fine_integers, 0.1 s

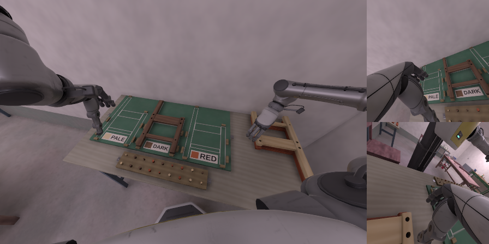R 432 -475 90, 0 1 -100, -50 87 0, 79, tips 11 3 134, 25 99 135, 6 99 135, -11 99 132. L 446 188 341, 0 0 -100, -100 0 0, 104, tips 9 10 133, 25 -112 135, 6 -113 135, -11 -113 131. Base. Camera 131 -15 637, 63 -11 -77, -17 -98 0
43223,-47508,9027,-8105,30333,77,7934,1086,326,13368,2509,9868,13543,604,9893,13517,-1146,9928,13153,44645,18836,34083,22210,-22201,-25,10370,877,993,13309,2491,-11246,13485,649,-11257,13531,-1139,-11318,13131,0,0,0

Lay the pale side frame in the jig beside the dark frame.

41505,-53069,8792,-11760,29165,-30,7901,1060,284,13370,2435,9873,13545,601,9877,13515,-1169,9919,13154,44624,18827,34100,22208,-22196,-30,10370,877,993,13309,2492,-11246,13485,649,-11257,13531,-1139,-11318,13131,3,3,3
